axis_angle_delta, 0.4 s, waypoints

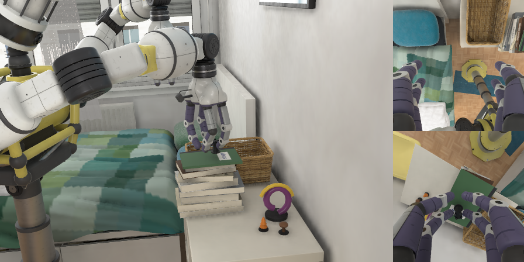R 690 125 265, 1 -1 -100, -77 64 -1, 18, tips 29 -23 234, 29 21 233, -29 26 235, -29 -28 235. L 402 517 430, 0 0 -100, 33 -94 0, 202, tips 29 117 235, 29 -117 234, -29 -117 234, -29 117 234. Camera 1059 -1249 763, -27 91 -30, 96 27 -6

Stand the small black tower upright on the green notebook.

right position: -1.0 1.8 -2.2; rotation: 0.95 0.32 0.01 0.5; gripper: 1.9; thumb: 0.0 0.0 0.0; index: 0.0 0.0 0.0; middle: 0.0 -0.6 -0.1; ring: 0.0 0.6 -0.1
left position: 0.0 0.0 0.0; rotation: -0.87 -0.50 0.03 0.2
